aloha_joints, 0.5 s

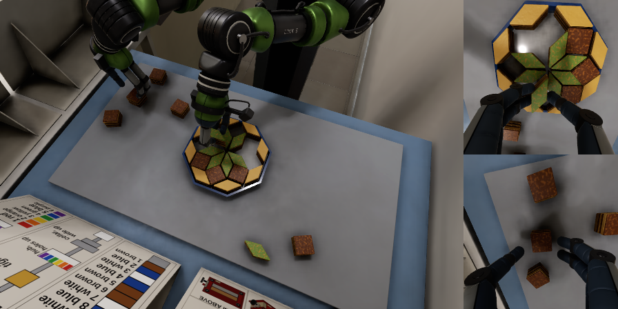R joints 4 2 106 -41 -104 -102, 465 -317 71, 0 0 -100, 7 100 0, 51, tips 0 -35 145, 12 34 146, -12 33 146. L joints -35 11 97 -21 -74 -147, 521 -37 84, 0 0 -100, 100 -3 0, 19, tips 0 17 145, 12 -18 146, -12 -20 146. Torso joints 735. Base. Camera 783 116 587, -41 -17 -90, -39 92 0
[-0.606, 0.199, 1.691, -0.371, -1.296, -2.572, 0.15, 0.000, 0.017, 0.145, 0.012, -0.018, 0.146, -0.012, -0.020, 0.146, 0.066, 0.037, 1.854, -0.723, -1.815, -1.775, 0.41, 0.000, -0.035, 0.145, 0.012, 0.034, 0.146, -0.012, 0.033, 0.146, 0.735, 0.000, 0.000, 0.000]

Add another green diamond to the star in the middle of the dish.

[-0.601, 0.193, 1.690, -0.352, -1.275, -2.606, 0.13, 0.000, 0.016, 0.145, 0.012, -0.016, 0.146, -0.012, -0.018, 0.146, 0.062, 0.031, 1.819, -0.717, -1.786, -1.745, 0.39, 0.000, -0.034, 0.145, 0.012, 0.033, 0.146, -0.012, 0.032, 0.146, 0.735, 0.000, 0.000, 0.000]
